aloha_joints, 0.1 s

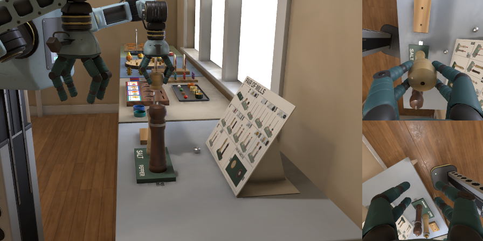R joints 117 95 -90 130 -74 112 51, 314 -361 342, 0 0 -100, -98 21 0, 48, tips 18 -32 131, 19 32 131, -19 32 131, -19 -32 131. L joints 106 46 -97 120 -78 89 91, 392 132 274, 0 1 -100, 95 30 0, 34, tips 19 25 130, 19 -25 130, -19 -25 130, -19 25 131. Torso joints 752. Base. Camera 606 -1130 542, -10 95 -31, 99 11 1
[1.854, 0.800, -1.690, 2.086, -1.361, 1.560, 1.581, 0.30, 0.019, 0.025, 0.130, 0.019, -0.025, 0.130, -0.019, -0.025, 0.130, -0.019, 0.025, 0.131, 2.035, 1.654, -1.564, 2.267, -1.286, 1.949, 0.883, 0.43, 0.018, -0.032, 0.131, 0.019, 0.032, 0.131, -0.019, 0.032, 0.131, -0.019, -0.032, 0.131, 0.752, 0.000, 0.000, 0.000]

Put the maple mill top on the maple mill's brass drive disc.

[1.863, 0.686, -1.658, 2.039, -1.325, 1.562, 1.650, 0.17, 0.019, 0.013, 0.127, 0.019, -0.006, 0.124, -0.019, -0.006, 0.124, -0.019, 0.006, 0.124, 2.036, 1.655, -1.564, 2.267, -1.285, 1.949, 0.883, 0.43, 0.018, -0.032, 0.131, 0.019, 0.032, 0.131, -0.019, 0.032, 0.131, -0.019, -0.032, 0.131, 0.752, 0.000, 0.000, 0.000]
